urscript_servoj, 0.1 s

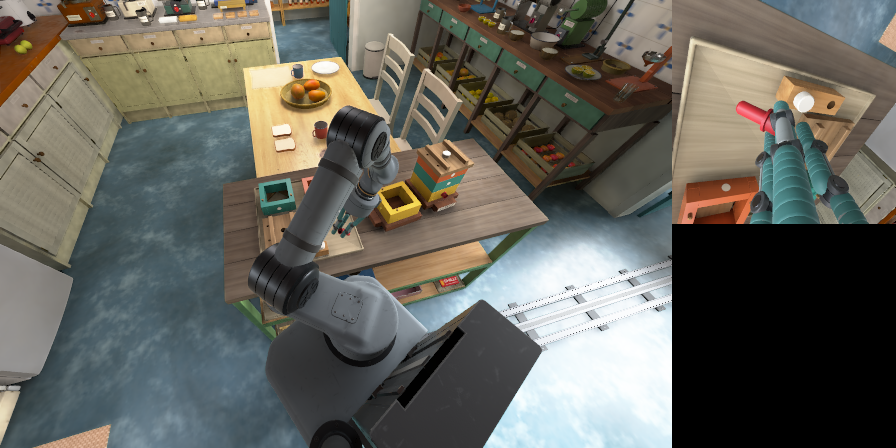R joints -26 101 49 101 6 56 35, 357 -209 125, 19 32 -93, -63 76 13, 24. Torso joints 861. Base. Head -41 55. Camera -5 122 865, 43 -38 -82, -65 -76 0
servoj([-0.4610, 1.7696, 0.8470, 1.7658, 0.1096, 0.9754, 0.6163])
rq_move(207)
set_torso([0.861])
set_base([0.000, 0.000, 0.0000])
set_head([-0.7140, 0.9588])

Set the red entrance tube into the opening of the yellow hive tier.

servoj([-0.5264, 1.7512, 0.8227, 1.7618, 0.0669, 0.8169, 0.7880])
rq_move(255)
